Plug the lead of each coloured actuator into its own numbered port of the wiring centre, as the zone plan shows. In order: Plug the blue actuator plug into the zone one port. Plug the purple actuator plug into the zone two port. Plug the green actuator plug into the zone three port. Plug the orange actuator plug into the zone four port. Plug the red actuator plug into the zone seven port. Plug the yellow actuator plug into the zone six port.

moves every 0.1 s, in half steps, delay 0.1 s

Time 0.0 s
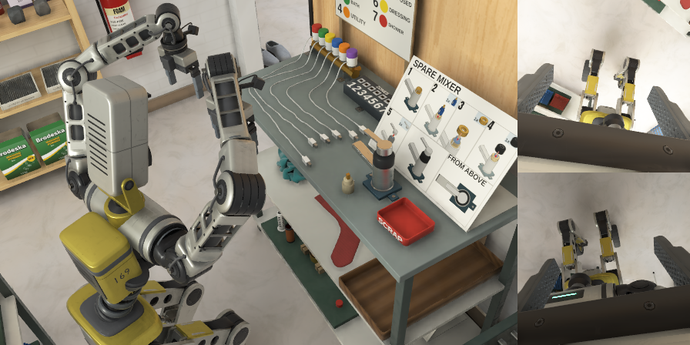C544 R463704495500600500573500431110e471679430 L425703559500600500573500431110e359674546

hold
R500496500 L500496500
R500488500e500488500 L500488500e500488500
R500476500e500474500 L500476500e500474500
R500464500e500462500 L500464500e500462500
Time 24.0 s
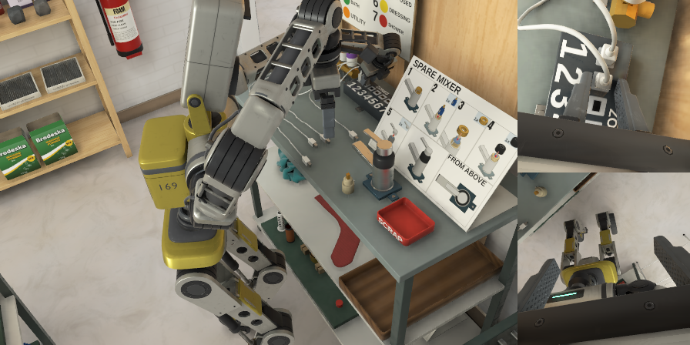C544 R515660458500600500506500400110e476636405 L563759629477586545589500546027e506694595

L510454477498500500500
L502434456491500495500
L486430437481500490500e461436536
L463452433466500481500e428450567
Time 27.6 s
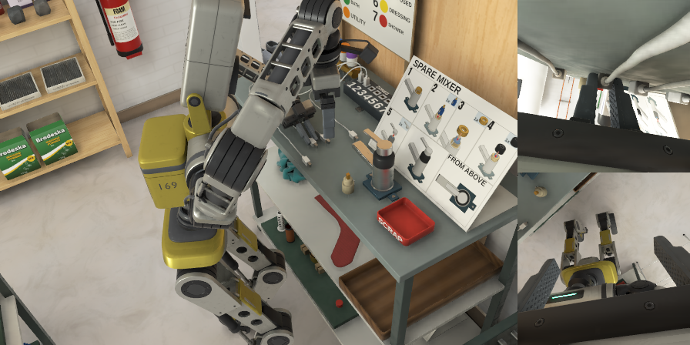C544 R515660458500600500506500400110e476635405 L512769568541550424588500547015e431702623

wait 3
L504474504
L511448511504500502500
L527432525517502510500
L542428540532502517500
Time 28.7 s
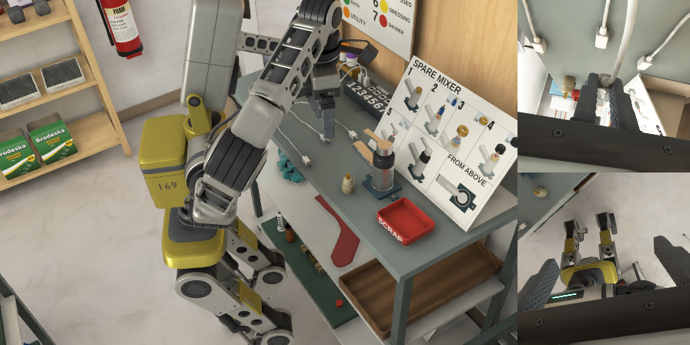C544 R515660458500600500506500400110e476635405 L523751579529577443589500545015e437698624

L569472568555500529500
L569478570555500529500
L571484569557500529500
L571490569557500529500e621470460
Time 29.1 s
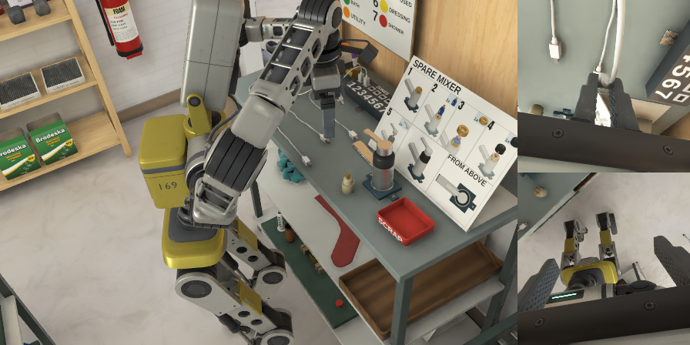C544 R515660458500600500506500400110e476635405 L537745593511597478589501546014e461696623

L569496568557502529500e621464446
L569502568557502529500
L567508570555500527500
L565516566549502525500
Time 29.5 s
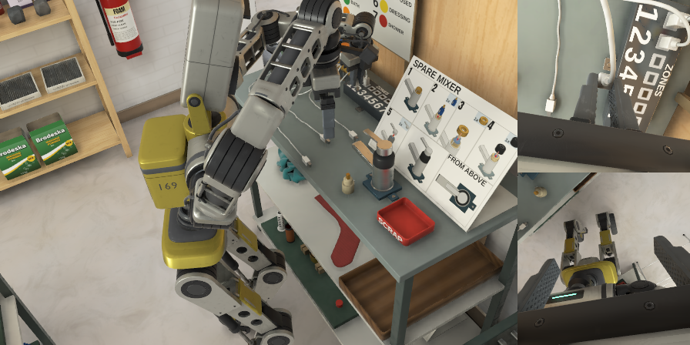C544 R515660458500600500506500400110e476636405 L552744608490598518589500546014e487690612

L556526559536502519500
L547534548523502512500
L529538533
L516534517
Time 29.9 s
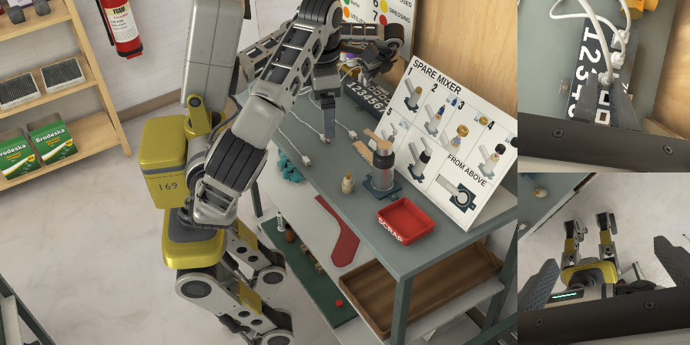C544 R515660458500600500506500400110e476636405 L564748620477587543588501547014e505693596

L507520507
hold
hold
hold
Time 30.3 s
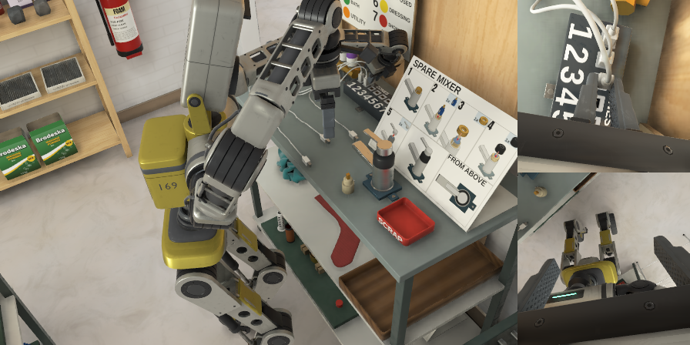C544 R515660458500600500506500400110e476636405 L566753622477587544589500546014e508696593

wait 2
L498508500
L498516500
L498518500
L500516500
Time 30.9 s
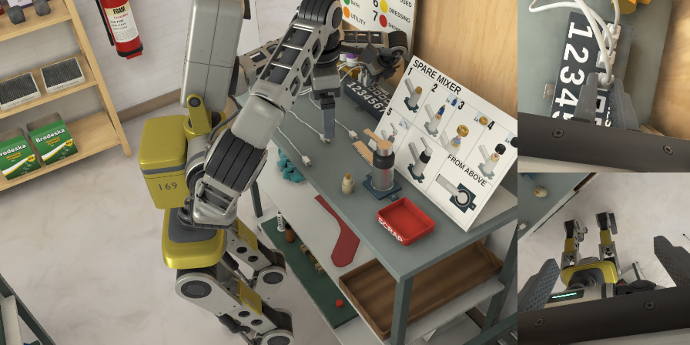C544 R515660458500600500506500400110e476636405 L566755622477587544589500546014e508697593

L500514500
L500514500
hold
L500508500500500500500
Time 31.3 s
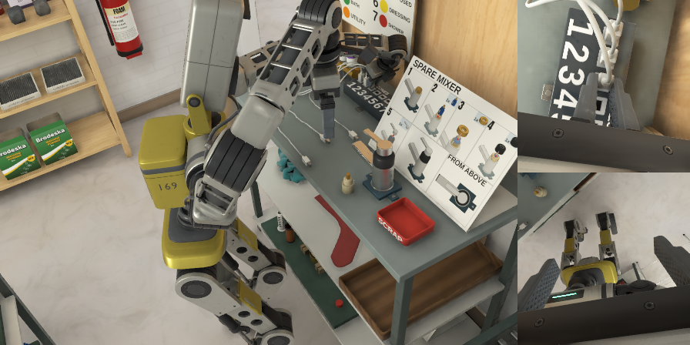C544 R515660458500600500506500400110e476636405 L566757622477586545589500546014e508698593

hold
hold
L502512500
L502520500
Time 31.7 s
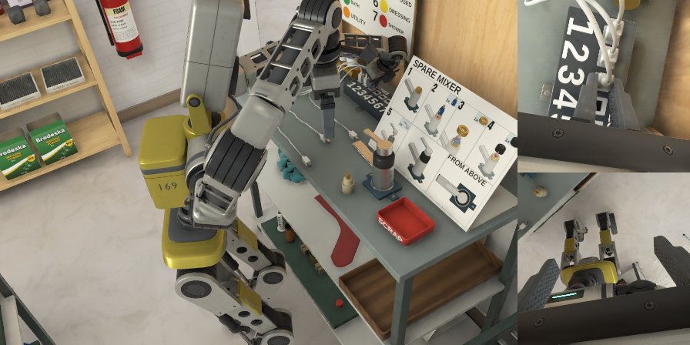C544 R515660458500600500506500400110e476636405 L566757622477586545589500546014e508698593

L502526500
L502530500
L502524502
hold
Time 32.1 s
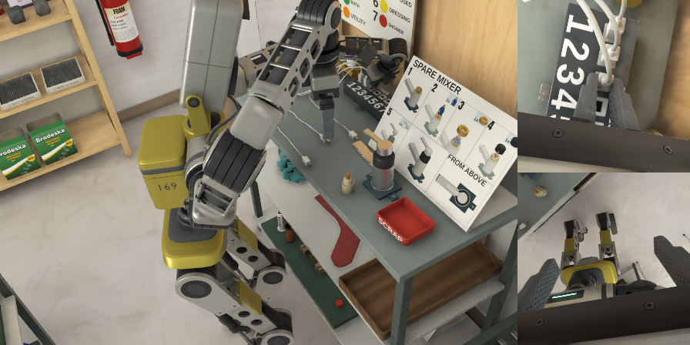C544 R514660457500600500506500400110e476636405 L566759622476586546589500546014e509699592

hold
L502512502
L502502502
L502500502
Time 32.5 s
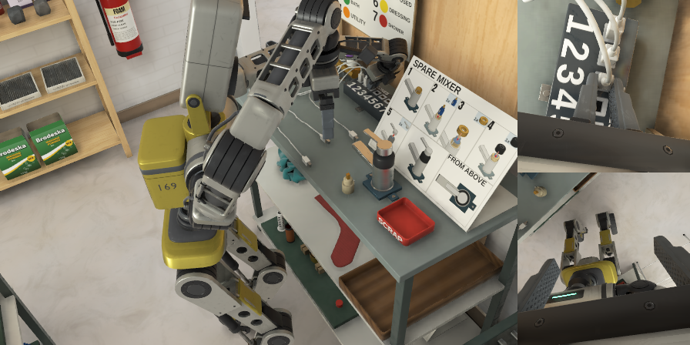C544 R515660458500600500506500400110e476636405 L566759622476586545589500546014e509700591

L502500500500500498513
hold
hold
hold
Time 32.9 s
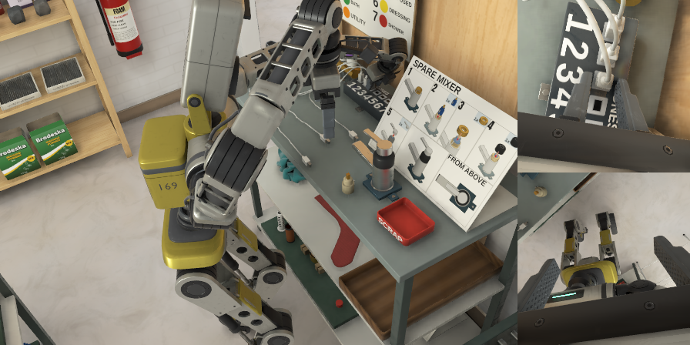C544 R515660458500600500506500400110e476636405 L566759622477586545589500546027e508699592

L500494500
L504474496
L507448487
L508418477498502500500
L505404467492502497500
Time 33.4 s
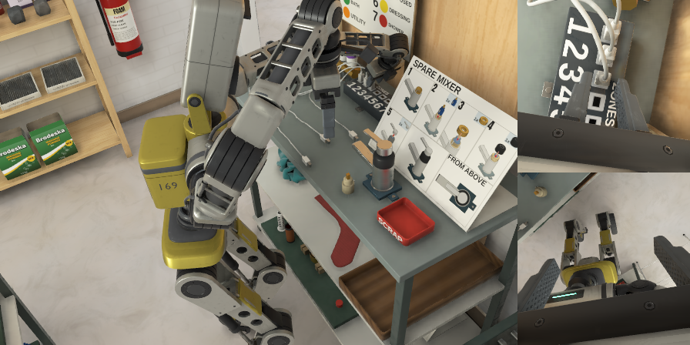C544 R515660458500600500506500400110e476636405 L567754621477586545589500546027e508696592

L492430457473500487500
L477468448454500478500
L467498447441502474500
L464512445439502472500
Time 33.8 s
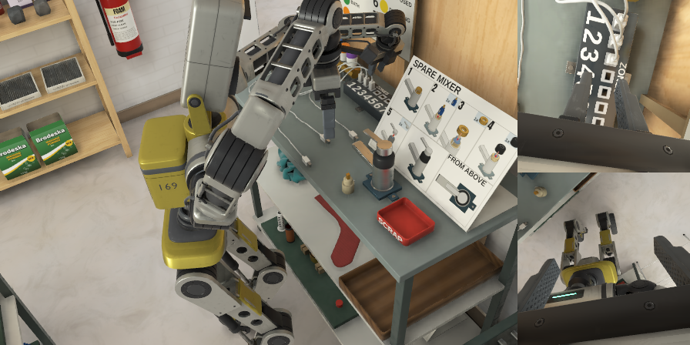C544 R515660458500600500506500400110e476636405 L565739611488596523589500545027e497689604

L464520443437502472500
L462526441437502472508
L462530441439500472500
L460534442439500472500
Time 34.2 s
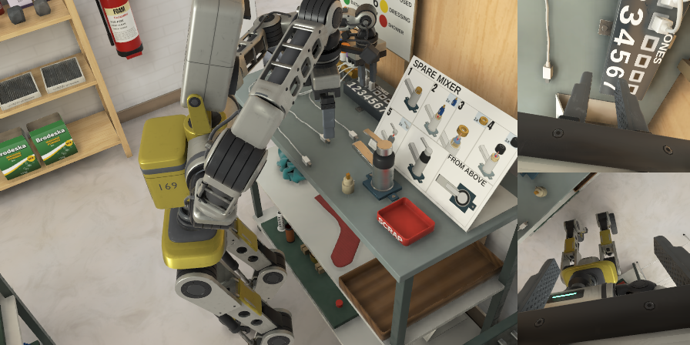C544 R515660458500600500506500400110e476636405 L558742600506599485590501543030e483694615

L462538441437502472500
L462538445437502472500
L465540449441502472500
L469540453445500473500
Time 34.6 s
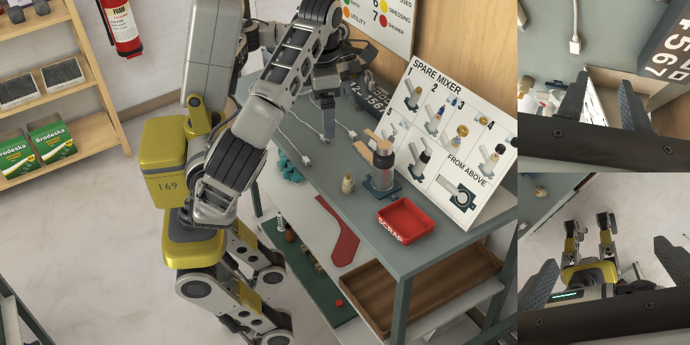C544 R515660458500600500506500400110e476636405 L550750588524579444591502541035e465701622

L474540458454500478500
L478538464464500483500
L485536473479500490500
L492530481489500495500
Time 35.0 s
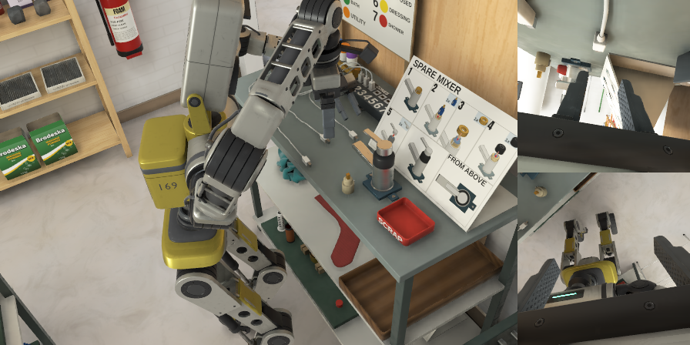C544 R515660458500600500506500400110e476636405 L544758579534552421592500540035e457704624

L497518488
hold
hold
hold
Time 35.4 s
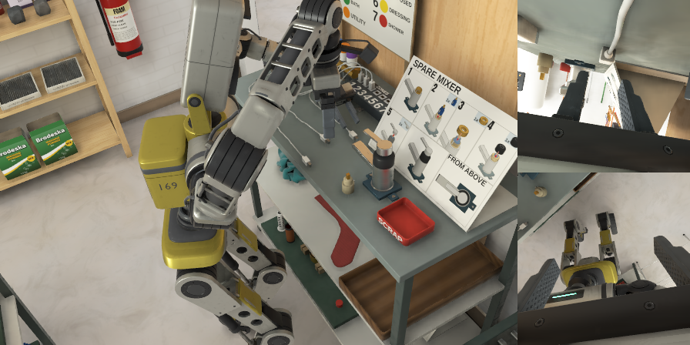C544 R515660458500600500506500400110e476636405 L543762576535547419592500540035e458706623

L505520489500500500489e512504497
L510540479e521512494
L508540479e521514494
L503526490e512508497
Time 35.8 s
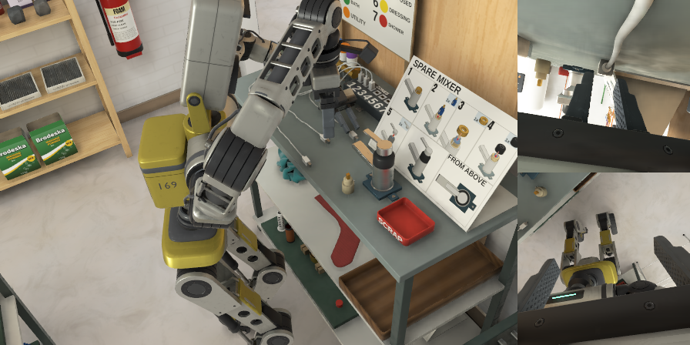C544 R515660458500600500506500400110e476635405 L544767573535547419592500540024e460707623

L500512498
hold
hold
L500500500500498500475
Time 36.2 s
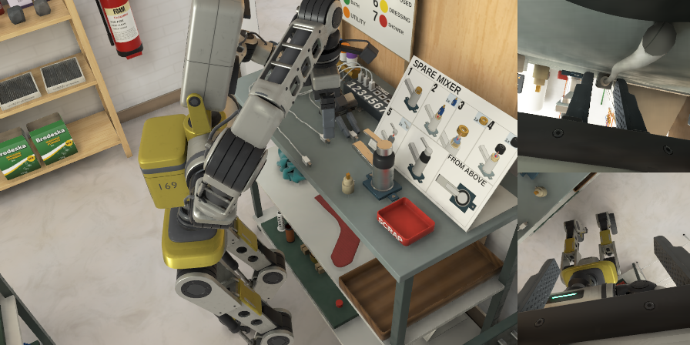C544 R515660458500600500506500400110e476635405 L544769572535547419592500540024e462708622

hold
hold
hold
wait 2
L505476506
